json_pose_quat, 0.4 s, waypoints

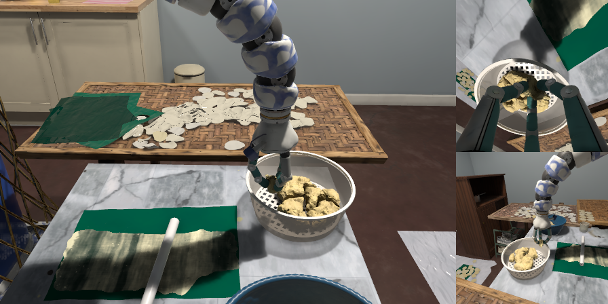R 851 -325 849, 6 0 -100, -42 91 -3, 17, tips 0 -15 147, 16 9 147, -15 9 147. Camera 760 -978 1308, -1 86 -51, 100 2 1
{"arm": {"position": [0.851, -0.325, 0.849], "rotation": [0.028, -0.217, 0.976, -0.007], "gripper": 0.017, "thumb": [0.000, -0.015, 0.147], "index": [0.016, 0.009, 0.147], "middle": [-0.015, 0.009, 0.147]}}

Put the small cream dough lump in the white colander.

{"arm": {"position": [0.890, -0.287, 0.824], "rotation": [0.038, -0.216, 0.975, -0.013], "gripper": 0.014, "thumb": [0.000, -0.013, 0.146], "index": [0.014, 0.008, 0.146], "middle": [-0.012, 0.007, 0.145]}}
